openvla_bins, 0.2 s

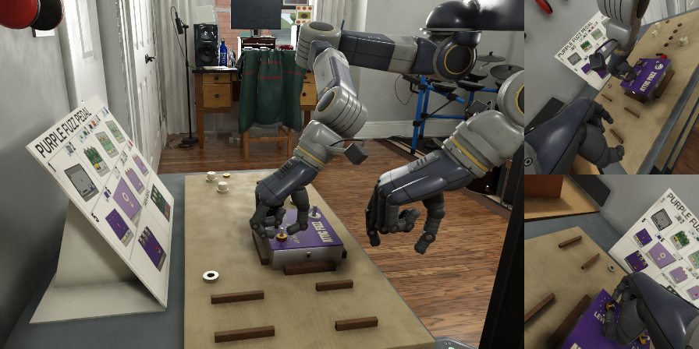R 33 109 708, 2 93 36, -95 13 -29, 10, tips 17 29 107, 17 65 108, 6 44 74, -10 40 66, -21 39 60. L 186 91 559, -3 94 35, 97 12 -23, 28, tips 15 -17 124, 15 -76 125, 6 -43 74, -10 -40 66, -21 -39 59. Base. Camera 405, 1 -94 -34

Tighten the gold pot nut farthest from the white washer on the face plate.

128 131 128 128 66 106 27 128 128 128 128 128 128 128 128 128 128 128 128 128 128 128 128 128 128 128 128 128 73 128 128 128 128 128 128 128 128 128 128 128 128 128 128 128 128 128 128
